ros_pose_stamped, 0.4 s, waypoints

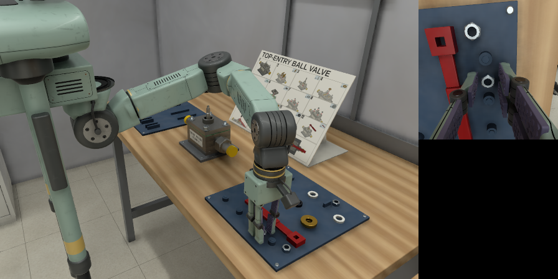R 468 -416 21, 0 0 -100, -100 8 0, 27. Base. Camera 73 -834 534, 46 76 -46, 85 -52 0
pose: {position: {x: 0.4682, y: -0.4160, z: 0.0213}, orientation: {x: -0.680, y: 0.733, z: -0.001, w: 0.001}}
gripper: {position: 0.0267}
base: {forward: 0.0000, left: 0.0000, turn_left: 0.000}

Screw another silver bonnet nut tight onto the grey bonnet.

pose: {position: {x: 0.4681, y: -0.4159, z: 0.0215}, orientation: {x: -0.680, y: 0.733, z: -0.001, w: 0.001}}
gripper: {position: 0.0126}
base: {forward: -0.0002, left: 0.0002, turn_left: 0.000}
